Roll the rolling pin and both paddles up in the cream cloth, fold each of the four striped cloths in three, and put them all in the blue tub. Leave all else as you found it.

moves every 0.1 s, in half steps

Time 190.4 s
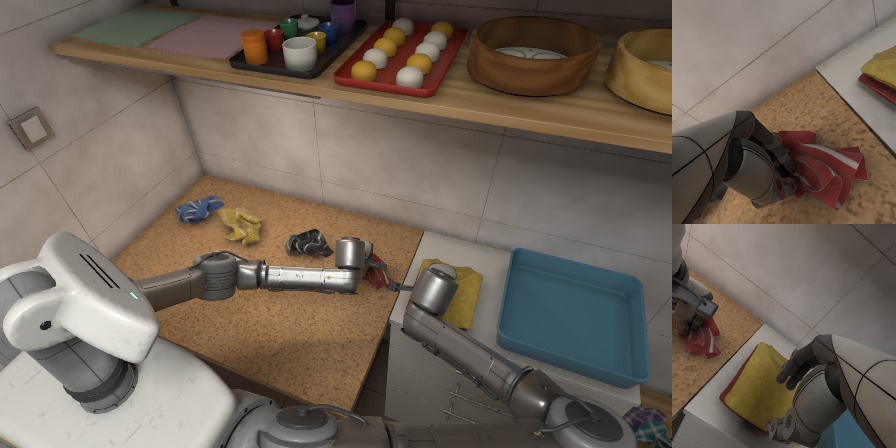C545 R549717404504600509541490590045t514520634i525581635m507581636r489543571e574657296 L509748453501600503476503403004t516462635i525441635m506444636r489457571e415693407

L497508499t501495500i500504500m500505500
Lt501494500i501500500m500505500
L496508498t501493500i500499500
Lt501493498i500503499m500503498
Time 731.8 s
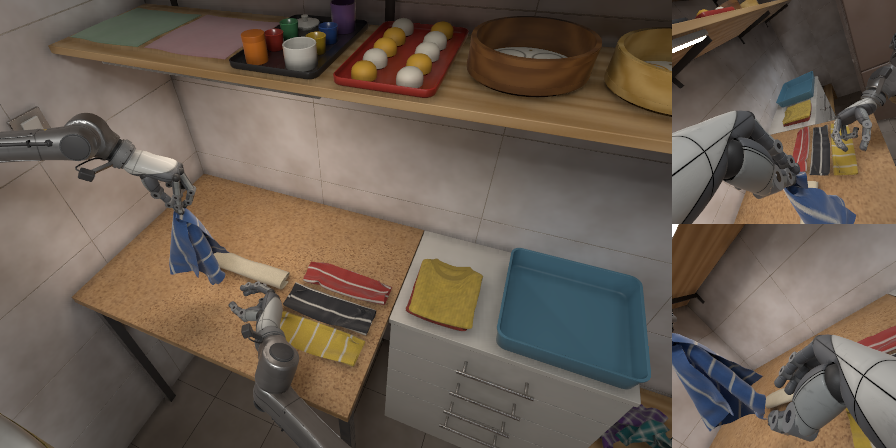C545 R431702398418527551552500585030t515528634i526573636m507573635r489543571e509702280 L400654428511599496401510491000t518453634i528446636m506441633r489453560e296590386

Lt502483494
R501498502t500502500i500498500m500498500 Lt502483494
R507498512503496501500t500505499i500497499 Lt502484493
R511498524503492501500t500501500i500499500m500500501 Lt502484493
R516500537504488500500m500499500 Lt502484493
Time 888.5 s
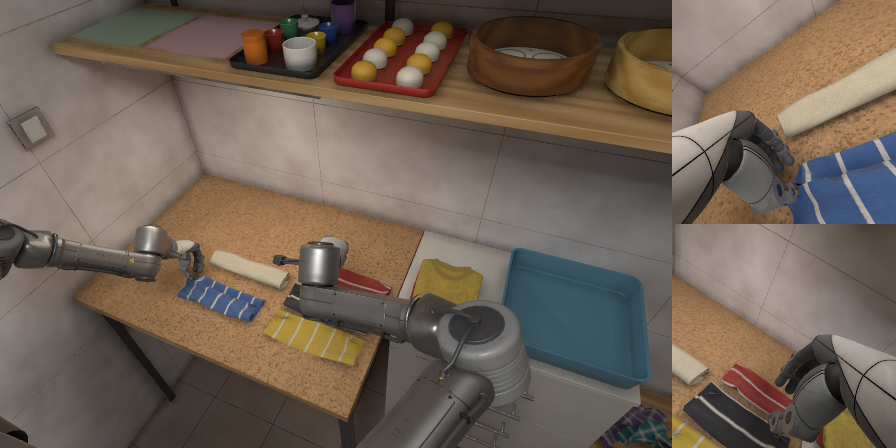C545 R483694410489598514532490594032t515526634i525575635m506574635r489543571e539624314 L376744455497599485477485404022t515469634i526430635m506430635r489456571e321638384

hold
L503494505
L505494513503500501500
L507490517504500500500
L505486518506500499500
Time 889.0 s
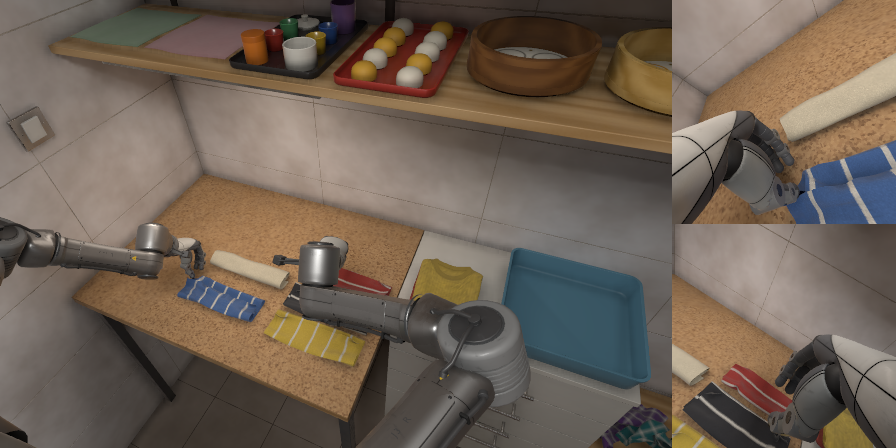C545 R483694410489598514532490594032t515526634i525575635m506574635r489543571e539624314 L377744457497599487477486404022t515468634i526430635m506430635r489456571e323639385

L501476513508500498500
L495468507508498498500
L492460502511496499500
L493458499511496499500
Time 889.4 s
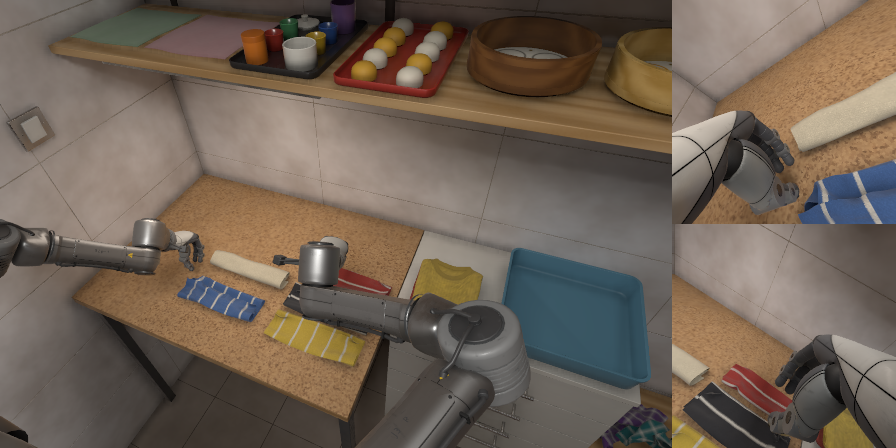C545 R483694410489598514532490594032t515526634i525575635m506574635r489543571e539624314 L376738460498600493478492403022t515468634i526430635m506430635r489456571e320637384

L490464494511496499500
L488466491512496498500
L484470484512494498500
L483470478512494498500
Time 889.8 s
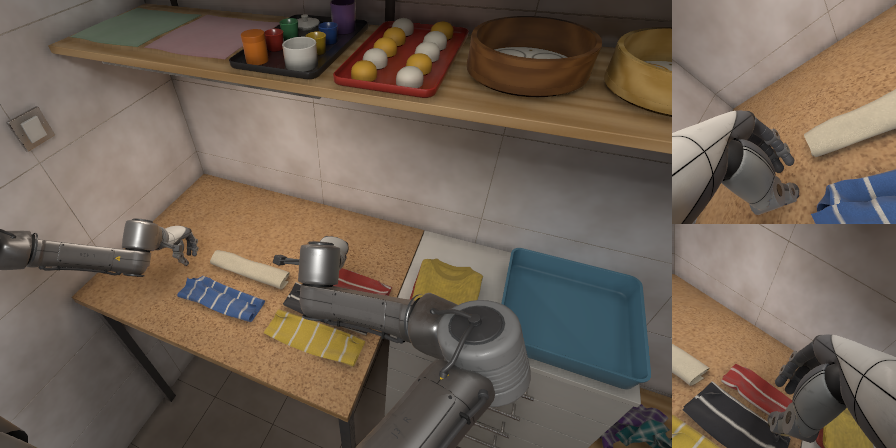C545 R483694410489598514532490594032t515526634i525575635m506574635r489543571e539624314 L374732460499600500481500402022t515468634i526430635m506430635r489456571e313636380

L482474476511494499500
L482478473510494497500
L486482476508496498500
L486488480506496499500
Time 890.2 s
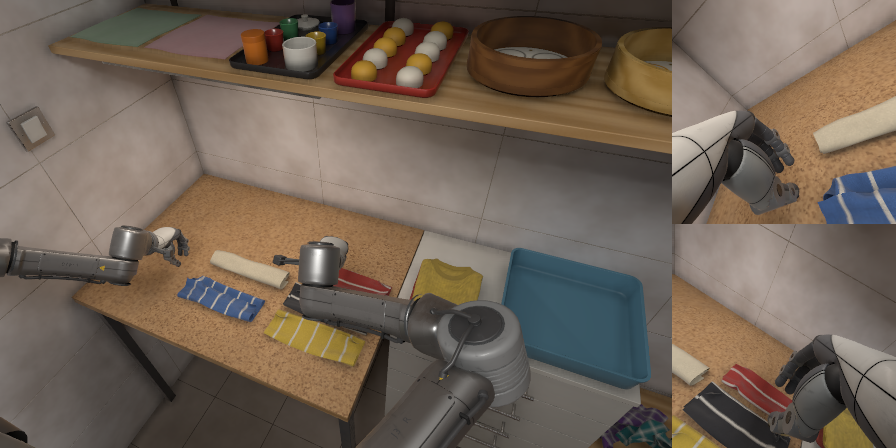C545 R483694410489598514532490594032t515526634i525575635m506574635r489543571e539624314 L370726455501600509486509401022t515468634i526430635m506430635r489456571e305635375

L493492488
hold
hold
hold
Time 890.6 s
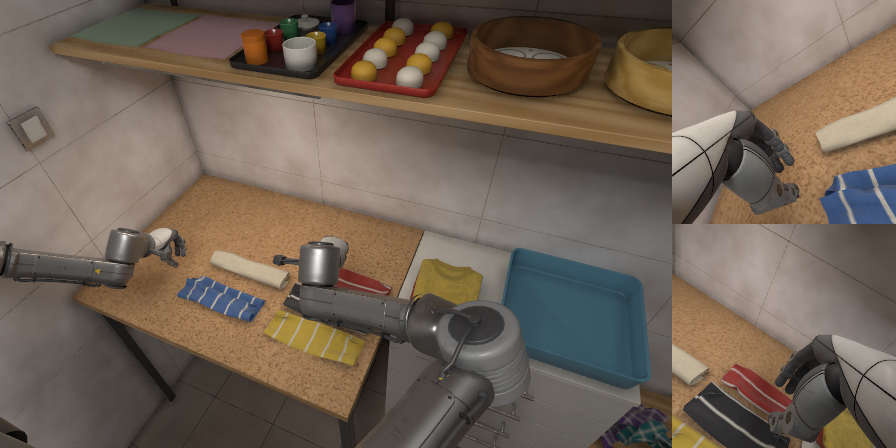C545 R483694410489598514532490594032t515526634i525575635m506574635r489543571e539624314 L369726454501600510487510401022t515468634i526430635m506430635r489456571e304635374

B502501501
B510504502
B520508504
B531513507
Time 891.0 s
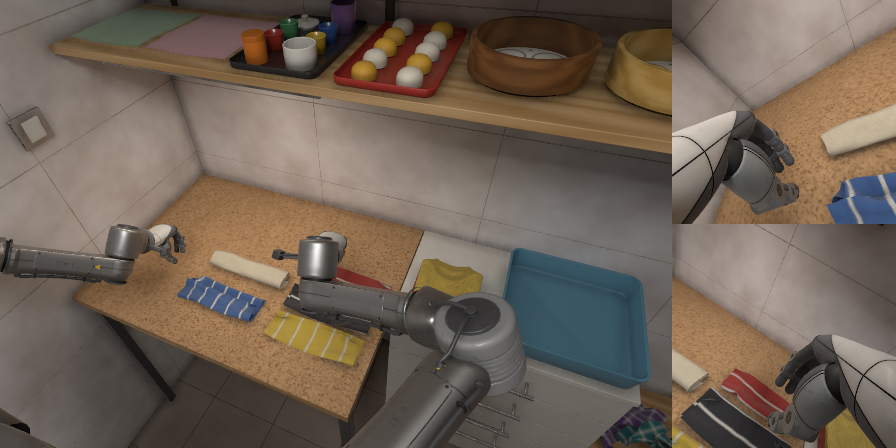C545 R482694415489598515531490594032t515526634i525575635m506574635r489543571e539624319 L368725458501599510488510401022t515468634i526430635m506430635r489456571e304635378

B539516509
B545519510
B547520510
B547520510
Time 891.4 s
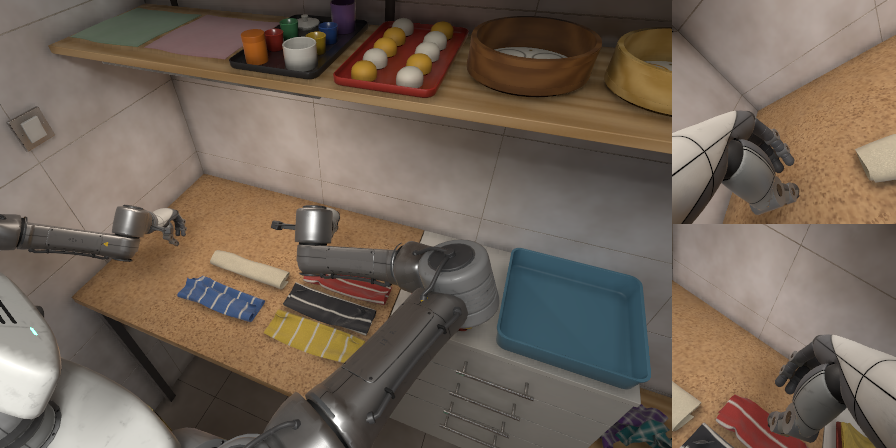C545 R478695439488598514529490595032t515526634i525575635m506574635r489543571e538624342 L362726479501600510491510401022t515468634i526430635m506430635r489456571e301635394

B544518510
B537516509
B529513507
B520508504
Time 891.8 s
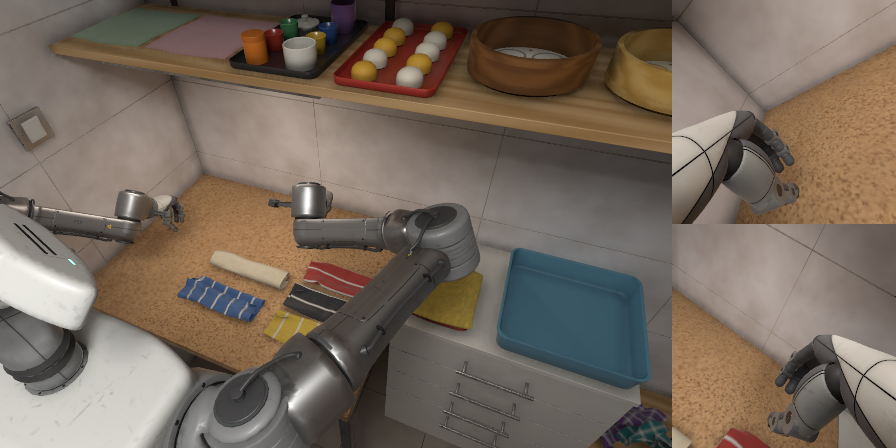C545 R474695456488598513527490596032t515526634i525575635m506574635r489543571e536624362 L357726493501600509493509401022t515468634i526430635m506430635r489456571e297635408

L501494493 B510504502
hold
hold
hold
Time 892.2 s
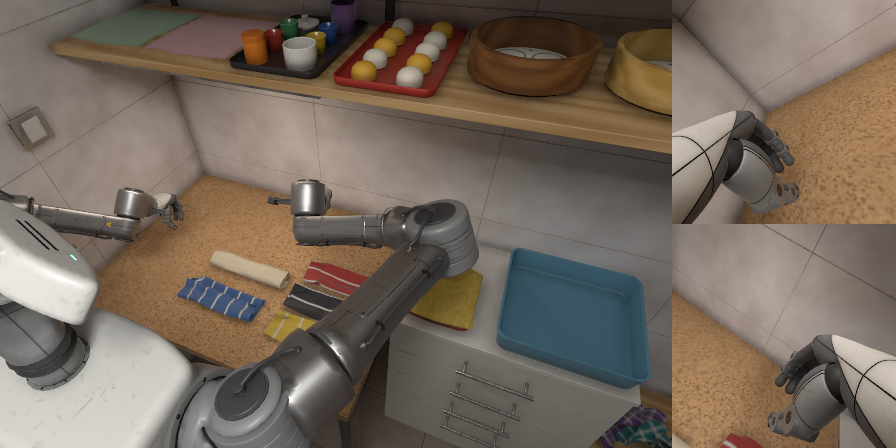C545 R473694457488598514526490596032t515526634i525575635m506574635r489543571e536624365 L357725494501599510493510401022t515468634i526430635m506430635r489456571e297635411

hold
hold
hold
hold
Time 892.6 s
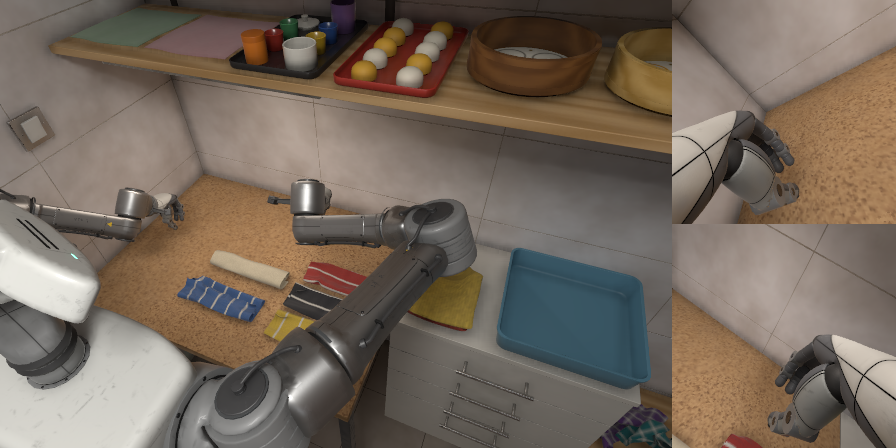C545 R473695458488598513526490596032t515526634i525575635m506574635r489543571e536624365 L357726494501600510493510401022t515468634i526430635m506430635r489456571e297635411

hold
Ri500501501m500501500
Rt499493501i501510502m500506501r500499504
Rt497480502i500521503m500517503r499501524
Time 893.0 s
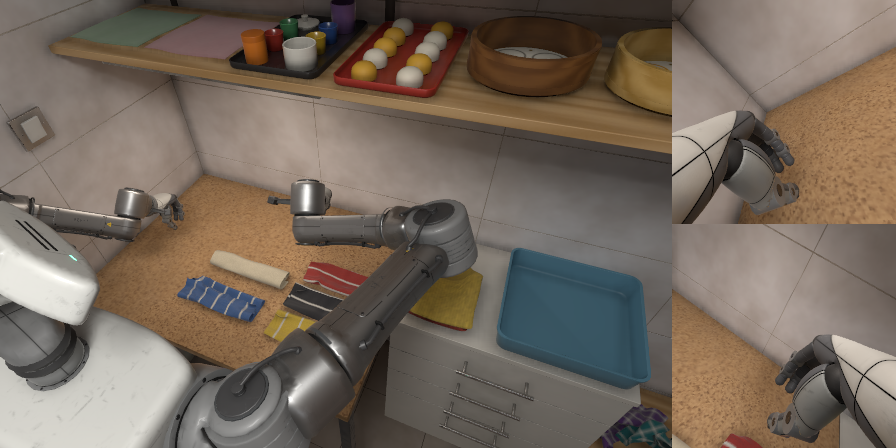C545 R473694457488598514526490596041t514523635i526581637m506578636r489542574e536624365 L357726494501600510493510401022t515468634i526430635m506430635r489456571e297635411

Rt495471500i500531500m500524502r498527552
Rt496471497i499523498m500526500r499556554
Ri499515497m500522498r500566532
Ri499506498m500514498r501540508
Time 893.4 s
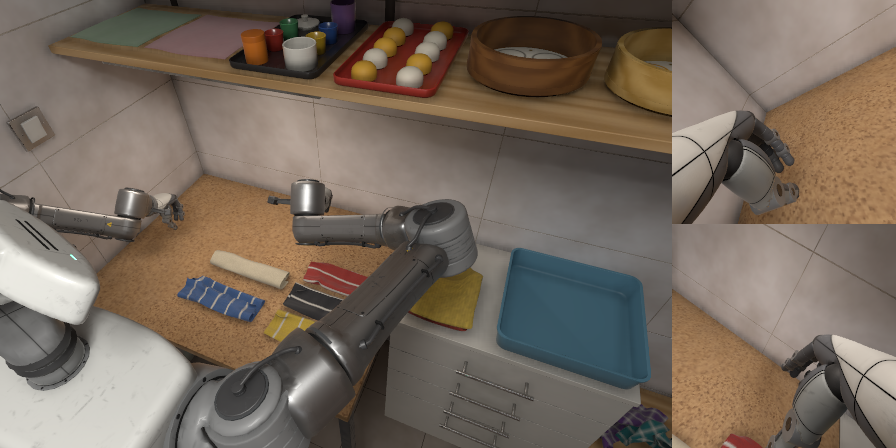C545 R473694457488598514526490596101t509491633i525608636m507609636r488601633e536624365 L357726494501600510493510401022t515468634i526430635m506430635r489456571e297635411

Rr501520499
Rt500499500
R490500499t501506501i500499500m500497500r500498499
R469500499499502498500t501508501i500496500m500493500r500494499
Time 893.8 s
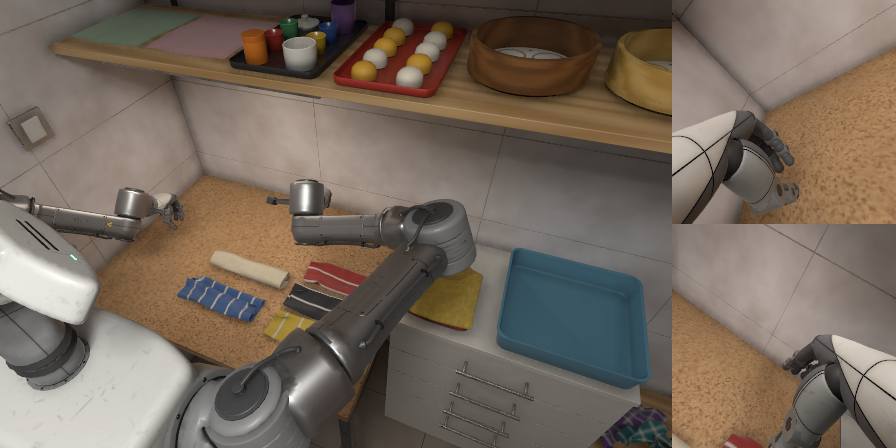C545 R472695458488598513527490596100t509493634i524607636m507611636r489609632e535624366 L357726494501600510493510401022t515468634i526430635m506430635r489456571e297635411

R444500499496506498500i501494500m500490500r500496500 L501498497
R420502501494508494500t501504500i501497499m500496500r500497500e438500553
R407508502494508494500t501503500m500496500r500496500e419502560
R398516503494508494500t500506501i500506500e408506561
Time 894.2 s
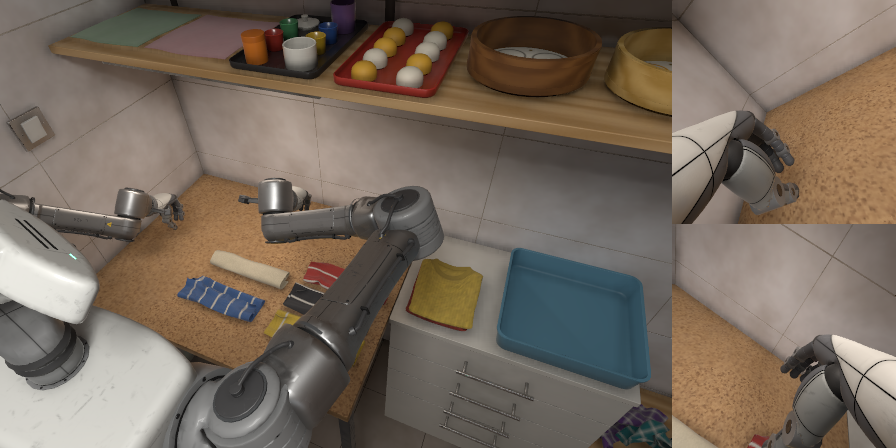C545 R455696458492599510531493595087t510500634i525602636m506603636r489603631e524625375 L357726494501600510493510401022t515468634i526430635m506430635r489456571e297635411

R400522502494508494500t500501500i500503499m500499500r500499500
R404522501494508494500i500502499r500499500
R411528502496508493500t500506500i500496500m500499500
R419532502497506495500t500514501i499493501m500496500e408526536
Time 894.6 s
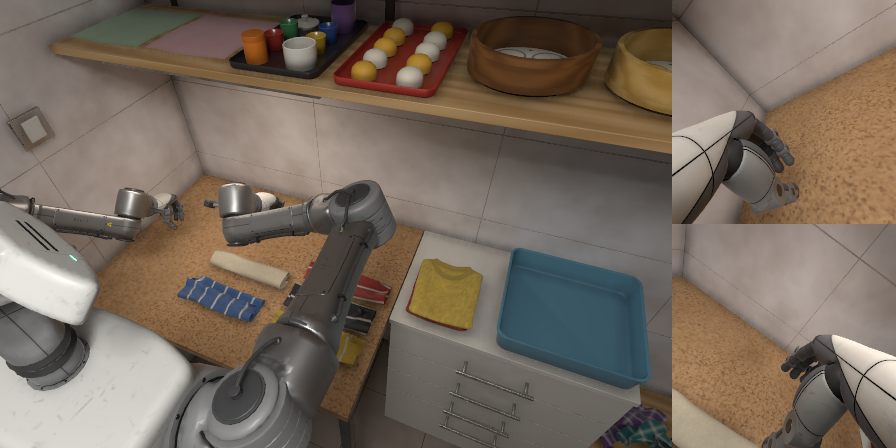C545 R436702459497600506537495593083t511504634i525604636m506602636r489602631e505628385 L357726494501600510493510401022t515468634i526430635m506430635r489456571e297635411

R425538501497506495500t500498500i500498500m500499500e414526526
R434540501498506497500i500500499e421530522
R444544499498504497500
R453546499496504498500
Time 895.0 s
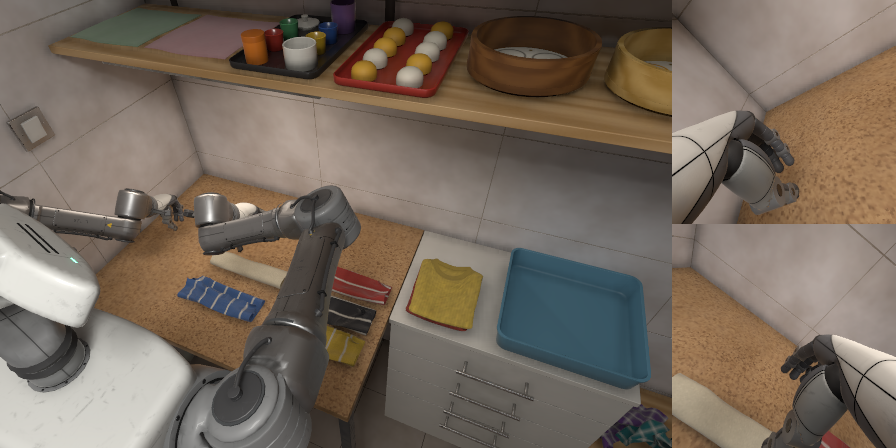C545 R423711460500600504540496592085t510501634i525602635m506601636r489602631e489634390 L357726494501600510493510401022t515468634i526430635m506430635r489456571e297636411

R463542500
R471548498499502498500
R480552497
R489554497e469538497
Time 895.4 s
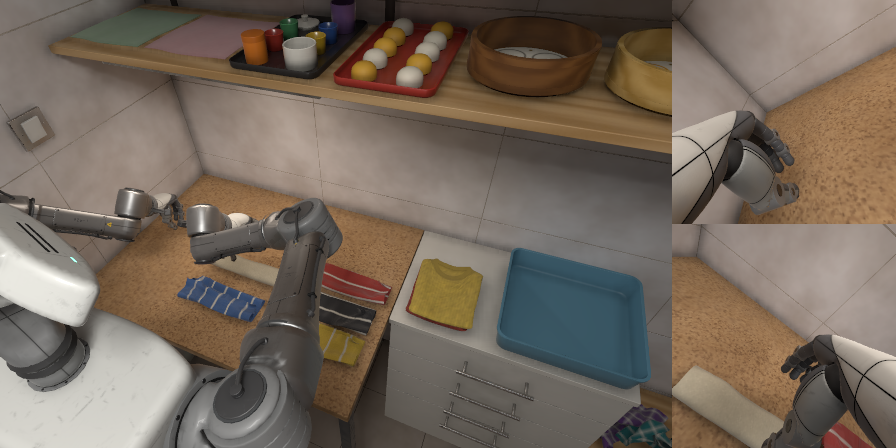C545 R417722460501600502541497591085t510500634i525602635m506601636r489602631e480642391 L357726494501600510493510401022t515468634i526430635m506430635r489456571e297635411

R498556497e476536495
R501558497e480540493
R502558496e480544493
R502548499e482540492
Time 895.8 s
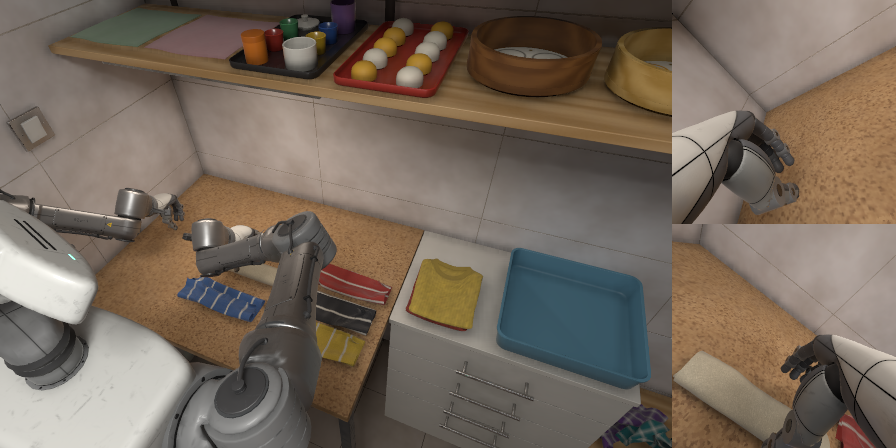C545 R417733460501600502541497591085t510500634i525602635m506601636r489602631e476649389 L357726494501600510493510401022t515468634i526430635m506430635r489456571e297635411

R502534496e485528494
hold
hold
hold
R501498497500502500500
